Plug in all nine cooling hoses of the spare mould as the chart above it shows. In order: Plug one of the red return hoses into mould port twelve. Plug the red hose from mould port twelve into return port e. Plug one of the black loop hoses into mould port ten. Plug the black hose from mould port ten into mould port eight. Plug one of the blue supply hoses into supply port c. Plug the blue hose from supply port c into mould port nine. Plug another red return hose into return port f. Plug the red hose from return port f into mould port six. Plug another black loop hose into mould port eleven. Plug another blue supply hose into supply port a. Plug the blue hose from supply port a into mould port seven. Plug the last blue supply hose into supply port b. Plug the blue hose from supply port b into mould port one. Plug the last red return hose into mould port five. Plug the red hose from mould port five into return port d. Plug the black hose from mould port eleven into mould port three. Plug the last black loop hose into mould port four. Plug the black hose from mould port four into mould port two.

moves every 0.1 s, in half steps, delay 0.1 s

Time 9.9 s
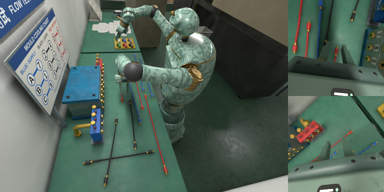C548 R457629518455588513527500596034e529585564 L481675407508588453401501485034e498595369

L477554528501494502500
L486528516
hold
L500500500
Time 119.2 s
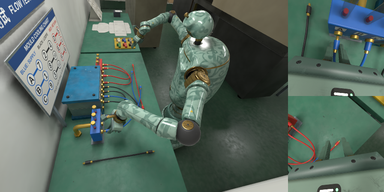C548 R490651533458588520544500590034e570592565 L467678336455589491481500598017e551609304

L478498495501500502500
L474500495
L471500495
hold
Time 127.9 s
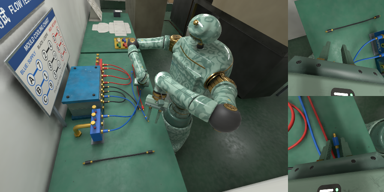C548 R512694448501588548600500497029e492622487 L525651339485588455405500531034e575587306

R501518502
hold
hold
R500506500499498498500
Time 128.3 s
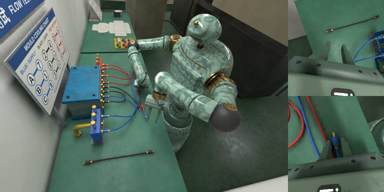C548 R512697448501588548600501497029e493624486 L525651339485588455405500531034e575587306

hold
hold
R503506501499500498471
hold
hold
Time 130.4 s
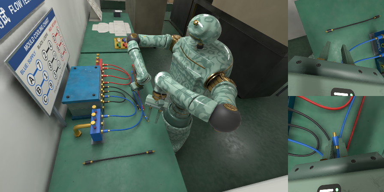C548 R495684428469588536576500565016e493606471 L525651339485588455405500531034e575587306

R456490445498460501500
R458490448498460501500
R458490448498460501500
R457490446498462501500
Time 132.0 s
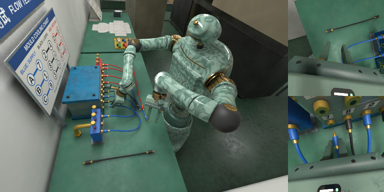C548 R461685388453588491482500598016e495610459 L525651339485588455405500531034e575587306

R494502499500498500500
hold
hold
hold
hold
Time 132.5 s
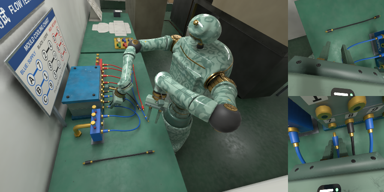C548 R460686387453588490480500598016e496611458 L525651339485588455405500531034e575587306

R491500496500502500500
R481500493
R479500492
R478500495
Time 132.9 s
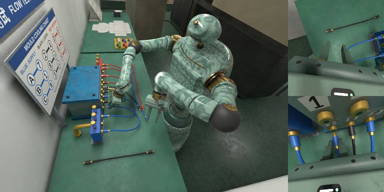C548 R457686386453588491481500598016e496612457 L525651339485588455405500531034e575587306

R479500497
R477500498
R472500496
R469498496
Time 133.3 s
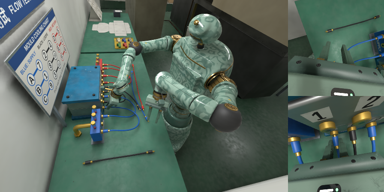C548 R454686385454589491481500598016e497613456 L525651339485588455405500531034e575587306

R469498496498500504500
hold
hold
R486500500
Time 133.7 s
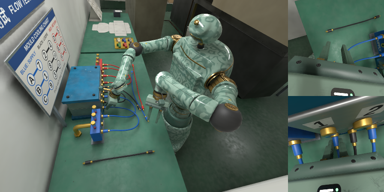C548 R453686385456589491482500598016e497614455 L526651339485588455405500531034e575587306

R493500500
R498500501
R504500502
hold
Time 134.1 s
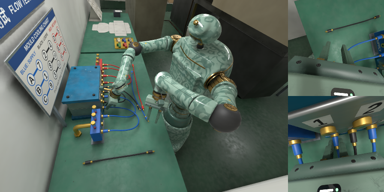C548 R453686385454588491481501598016e497614455 L525651339485588455405500531034e575587306

hold
hold
R503500501502500499514
R501500502
R500500500
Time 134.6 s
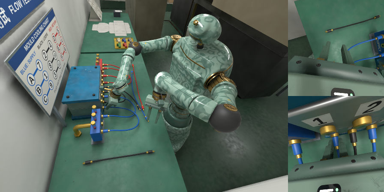C548 R453686385454588491481500598022e497613456 L525651339485588455405500531034e575587306

R498498501 L501500502
L500512512500492500500
R503492501 L501524525500482500500
R514474503 L500536538500474500500
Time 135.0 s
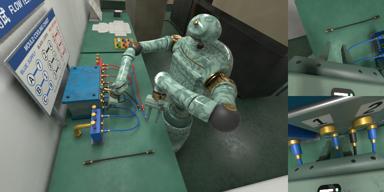C548 R453686385454588491481500598030e497613455 L525652339486588455404500529034e573587307

R525454510500502500504 L501546547500468500500
R525444536 L501552551500464500500
R516444563500502500500 L501552551500464500500
R503454588500504500500 L501550551500464500500
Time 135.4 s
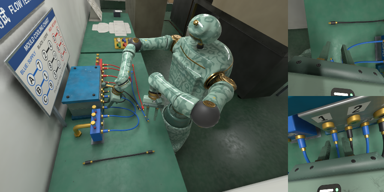C548 R457679388454588491482500598034e495607460 L525661348496588453400500507034e561593314

R493462603 L501550551500466500500
R490468610502504499500 L501552551501466502500
R490470610502506499500e499480602 L500552549501464502500
R489470608 L500552549503464501500
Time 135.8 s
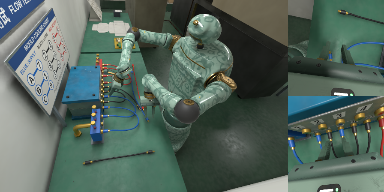C548 R456670408453588492484501599034e493598480 L525672359509588453402500481034e551603323

R488468609502504499500 L500550549502466499500
R489468611502504499500 L502540541500472500500
R490468610502506499500 L503530531501478502500
R490468610 L501516516501488502500
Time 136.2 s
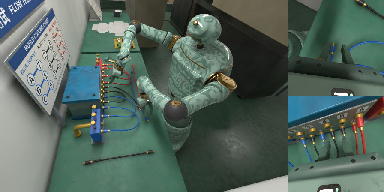C548 R454664430453588494487500599034e495595501 L525683369520588457409500458034e545614331

R489468608502504499500
R490470610502506499500 L501500502
R490470610
R489468608501504502500
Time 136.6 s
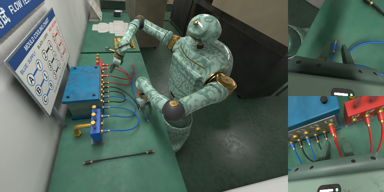C548 R452657453453588495490500600034e504593521 L525685371522588458412500453034e544616332

R490470605501506502500
R492474590502506499500
R494480570
R496490540
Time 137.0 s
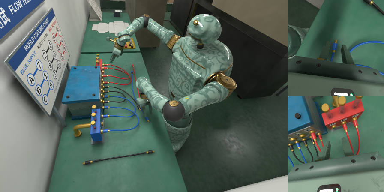C548 R450651474453588497493500600034e514596536 L525685371522588458412500453034e544616332

R501496516
hold
hold
hold
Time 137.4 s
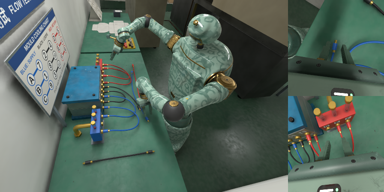C548 R450650479453588498494499600034e517597539 L525685371522588458412500453034e544616332

hold
L502500499
hold
Le502508496
L502498499
hold
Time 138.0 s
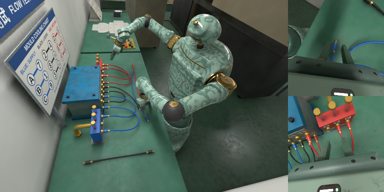C548 R450650479453588498494499600034e517597539 L525685371522588459412500453034e545617332

R500498500
L499510503
L497532507
L495544508
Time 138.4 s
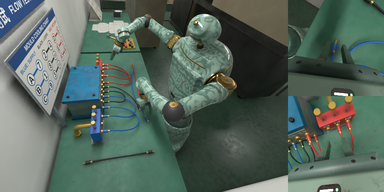C548 R450650479453588498494499600034e517597539 L525686371522588458412500453034e545618332

L496544505
L498538504
L499534503
L500526500
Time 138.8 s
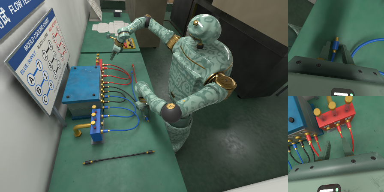C548 R450650479453588498494499600034e517597539 L524695372522588458412500453034e544623334

hold
hold
hold
L501500502500500500466
hold
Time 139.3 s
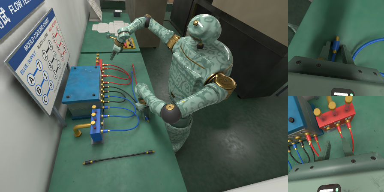C548 R450650479453588498494499600034e517597539 L524698372522588458412500453034e544626335

hold
hold
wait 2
L501472497500506500500
L502446492500512500500
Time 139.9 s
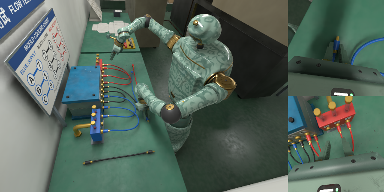C548 R450650479453588498494499600034e517597539 L524698372522588458412500453017e544626335

L504430472500518500500
L508430448500522500500e524444452
L510444421500524500500
L512462401499524498500
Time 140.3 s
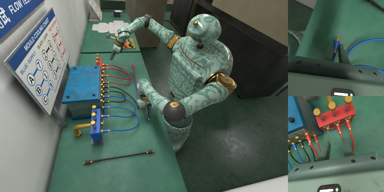C548 R450650479453588498494499600034e517597539 L524685367516588456407499464017e546615329

L512472394499522498500
L512474394500522500500
L512476391500522500500
L512476391500522500500
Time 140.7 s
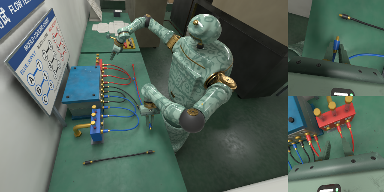C548 R450650479453588498494499600034e517596539 L527679345509589454402500481017e559606313

L512476394500522500500
L508476396498524501500e589488450
L499478411498530501500e573492466
L484482432497534499500e553494476
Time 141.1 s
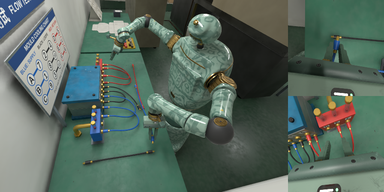C548 R450650479453588498494499600034e517597539 L529674323501589454400500498017e578601301

Re500500500 L465484470498538501500e521494492
L452494506500538500500e492500503
L441492530498538501500e469494515
L440498540500538500500e463500516
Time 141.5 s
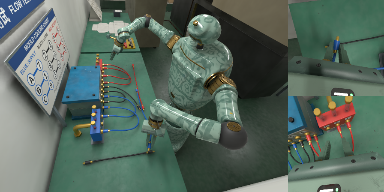C548 R450650479453588498494499600034e517596539 L522671315489589455403500524017e584600298

L438498543501538502500e462498519
L438500543501538502500e466504517
L439498545501538502500e465502519
L439500545501540502500
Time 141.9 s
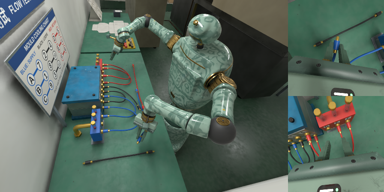C548 R450650479453588498494499600034e517596539 L509671323477588459413500549017e575600302

L438496543501540502500
L440498544500538500500
L439498545501538502500
L439498545501538502500
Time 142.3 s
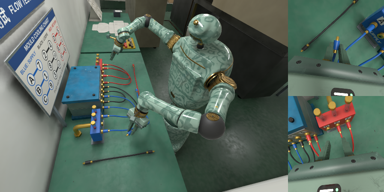C548 R450650479453588498494499600034e517596539 L496671332467588467430500572017e568600307

L438498543501538502500
L439502542501538502500
L441508541501538502500
L446516538501538502500
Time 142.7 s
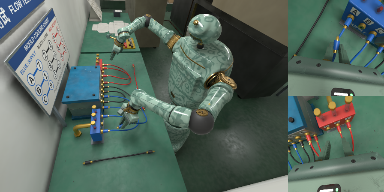C548 R450650479453588498494499600034e517596539 L483671341459588478453500588017e561602312

L453528531501536502500
L458534524501532502500
L461526513501520502500
L467512504500510500500
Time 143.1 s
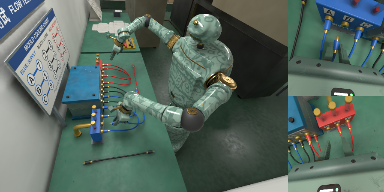C548 R450650479453588498494499600034e517596539 L473676348455588490477500597017e556607316

L481502500
L494500499
hold
hold
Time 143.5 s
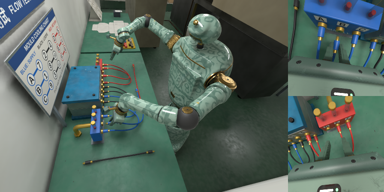C548 R450650479453588498494499600034e517596539 L468678348454588492481500598017e554609319

L491500501
L481500500500502500500
L476498499
L478498495
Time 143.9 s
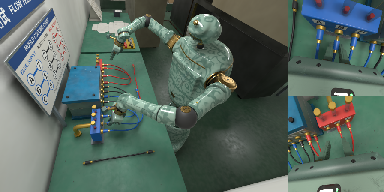C548 R450650479453588498494499600034e517596539 L465678348454589492482500598017e552610320

L479498497
L478500495
L474500495
L472500494
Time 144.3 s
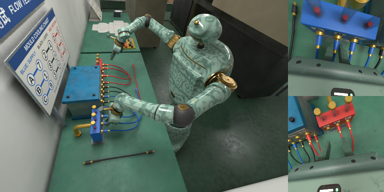C548 R450650479453588498494499600034e517596539 L462678348455589492482500598017e550611323

L472502494
hold
hold
hold
L486502497
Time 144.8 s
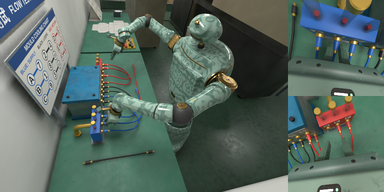C548 R451650479453588498494499600034e517596539 L461678347456590492482500598017e549611325

L492502498
L499502498
L503502501
L503502501499500503500
